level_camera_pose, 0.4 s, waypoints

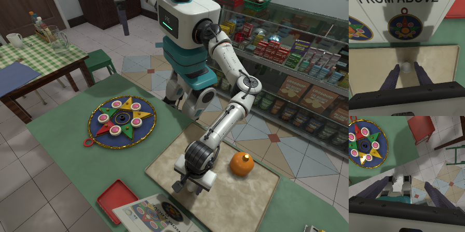R -261 410 947, 0 100 0, -34 0 94, 128. L 68 684 217, 0 100 0, -84 0 55, 51. Base. Camera 731, 0 77 64, 100 -1 0
R435603487500600500466500594128 L517671304500600500416500555051 B500500500

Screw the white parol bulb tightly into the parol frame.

L517671304500600500416500555046
